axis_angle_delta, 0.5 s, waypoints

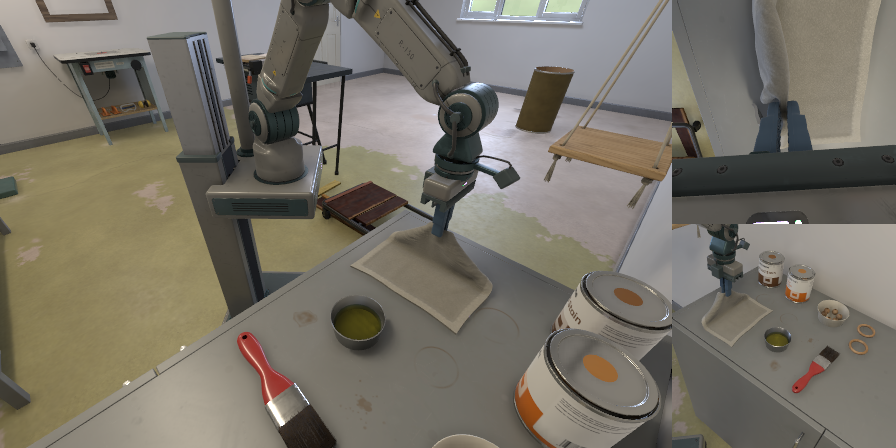R 445 -359 98, 0 0 -100, -68 -74 0, 7. Camera 263 -846 460, -4 81 -59, 100 4 -1

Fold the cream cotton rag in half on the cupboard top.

position: -5.2 -5.7 -5.1; rotation: 0.13 0.70 -0.70 0.1; gripper: 0.4
